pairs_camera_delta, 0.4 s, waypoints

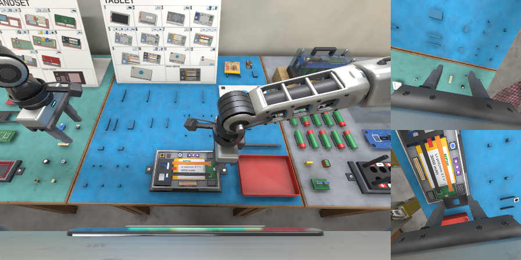R 67 76 496, -4 53 85, 2 -85 53, 53. L -347 -4 482, 0 53 85, -1 85 -53, 60. Base. Head 0 58. Camera 518, 0 -53 -85

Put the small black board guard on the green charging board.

R: position x=-19 y=+24 z=-2 rotation rx=+0.2 ry=+1.8 rz=-1.2 grip=-5 | L: position x=+0 y=+0 z=+0 | head pan=+0.0 tilt=-0.1
